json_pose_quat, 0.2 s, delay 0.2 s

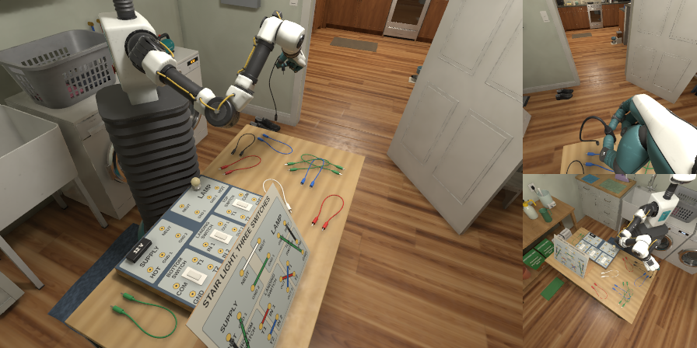R 468 -328 394, -17 56 -81, 98 16 -9, 3, tips 18 34 106, 18 58 108, 7 45 62, -10 43 55, -22 42 50. Base. Camera -119 -1245 830, 36 65 -67, 89 -46 3
{"arm": {"position": [0.468, -0.328, 0.394], "rotation": [0.263, -0.625, -0.716, -0.164], "gripper": 0.003, "thumb": [0.018, 0.034, 0.106], "index": [0.018, 0.058, 0.108], "middle": [0.007, 0.045, 0.062], "ring": [-0.010, 0.043, 0.055], "little": [-0.022, 0.042, 0.050]}, "base": [0.000, 0.000, 0.000]}

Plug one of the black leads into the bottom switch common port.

{"arm": {"position": [0.470, -0.327, 0.394], "gripper": 0.000, "thumb": [0.018, 0.042, 0.102], "index": [0.019, 0.051, 0.104], "ring": [-0.010, 0.044, 0.055], "little": [-0.021, 0.042, 0.051]}, "base": [-0.007, -0.006, -0.061]}
